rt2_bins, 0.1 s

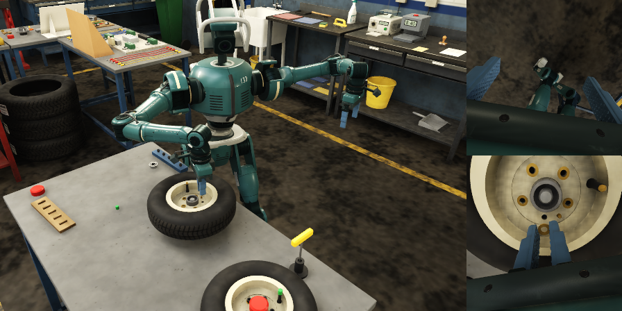R 490 -243 146, 0 -1 -100, -100 1 0, 15. L 373 428 245, 0 0 -100, 52 -85 0, 110. Base. Camera 1487 -519 922, -79 31 -53, 36 93 1

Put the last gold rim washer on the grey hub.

0 128 128 122 128 128 128 224 128 128 128 128 128 128 0 128 128 128
